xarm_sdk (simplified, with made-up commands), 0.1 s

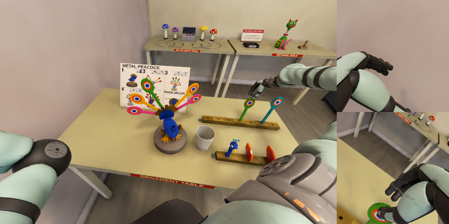R 360 -714 240, 14 20 -97, 81 -58 0, 21, tips 13 23 104, 18 56 106, 3 56 105. L 408 446 570, 94 28 -20, 32 -93 17, 81, tips 13 10 103, 18 -89 104, 3 -89 105. Base. Head -28 43. Camera 66 -42 649, 65 -35 -68, -47 -88 0
right.set_servo_cartesian([359.6, -714.3, 239.6, -179.9, -14.1, 54.3])
right.set_gripper_position(219)
right.move_thumb(12.5, 22.7, 104.4)
right.move_index(17.9, 56.3, 105.6)
right.move_middle(3.1, 56.0, 105.4)
left.set_servo_cartesian([407.7, 446.5, 570.5, 138.6, -74.8, 59.3])
left.set_gripper_position(850)
left.move_thumb(12.7, 10.3, 103.3)
left.move_index(17.8, -89.0, 104.3)
left.move_middle(3.4, -89.5, 105.3)
base.move(0.0, 0.0, 0.0)
head.move(-28.1, 42.7)

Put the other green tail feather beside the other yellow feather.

right.set_servo_cartesian([356.2, -724.7, 211.4, -179.8, -14.1, 53.8])
right.set_gripper_position(215)
right.move_thumb(12.7, 23.5, 105.1)
right.move_index(17.9, 55.6, 105.6)
right.move_middle(3.1, 55.3, 105.4)
left.set_servo_cartesian([407.8, 446.4, 570.4, 138.3, -74.8, 59.6])
base.move(-0.1, 0.0, 0.0)
